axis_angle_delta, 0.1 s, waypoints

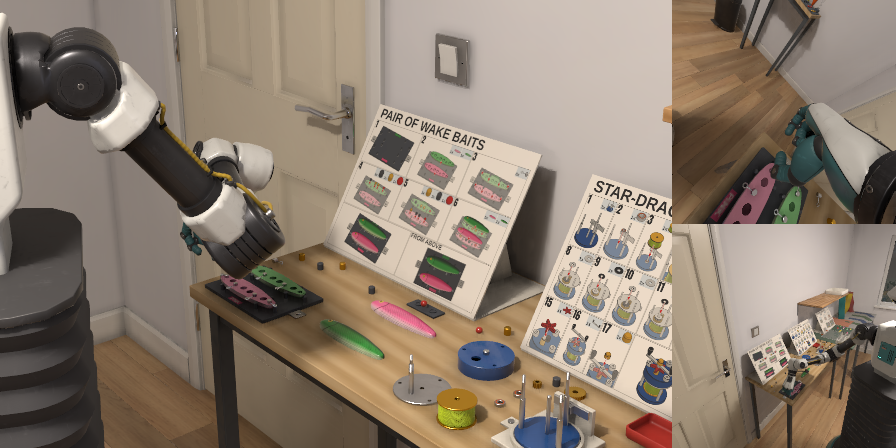R 439 -364 53, 0 0 -100, 78 63 0, 17, tips 17 25 106, 17 69 108, 7 44 74, -10 40 66, -22 39 59. Base. Camera -1343 -219 837, 91 -20 -38, -22 -98 -2

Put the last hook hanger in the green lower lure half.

position: -0.2 0.2 0.2; rotation: 0.02 0.06 -1.00 0.9; gripper: 1.6; thumb: 0.0 0.0 0.1; index: 0.0 -0.1 0.0; middle: 0.0 0.0 0.0; ring: 0.0 0.0 0.0; little: 0.0 0.0 0.0
base: 0.4 -1.0 0.0
